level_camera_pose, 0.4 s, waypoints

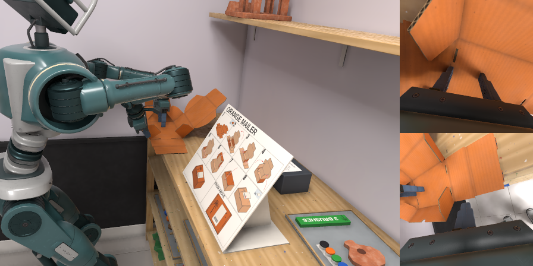R -177 531 1276, 27 85 45, 23 39 -89, 0. L -145 573 1548, 0 100 0, 32 0 -95, 59. Base. Camera 1408, 3 37 93, 100 -8 0
R456633569527585545523539411000 L464643637500600500532500405059 B500500500

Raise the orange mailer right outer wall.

R456641571535579551524545414000 L463647638499600500532500405060
